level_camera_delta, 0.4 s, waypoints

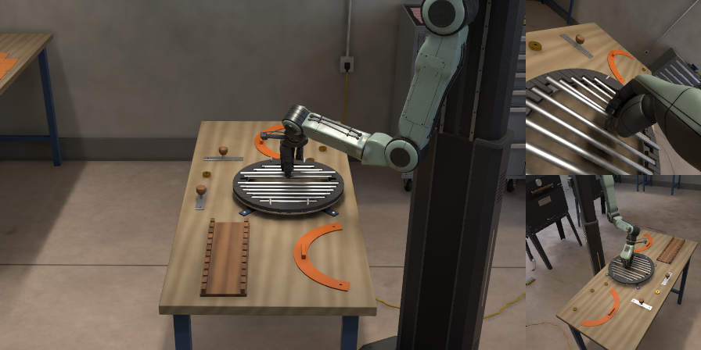R 76 1073 2142, -1 100 0, 1 0 100, 6, tips 20 43 148, 31 68 150, 9 69 150, -13 51 67. Base. Camera 1140, 0 45 89, 100 0 0

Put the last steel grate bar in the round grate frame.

R501508499500502500494t503524491i498487495m499489494r500499501 B500500500
